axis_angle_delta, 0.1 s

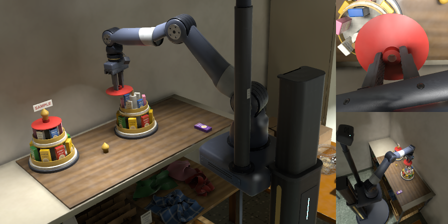R 617 244 244, 0 0 -100, -38 92 0, 27. Base. Camera -922 1008 890, 76 -50 -42, -57 -82 -6

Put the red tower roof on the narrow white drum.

position: 0.1 -3.4 -0.1; rotation: -0.18 -0.10 -0.98 0.1; gripper: 2.2
base: 0.0 0.0 0.0
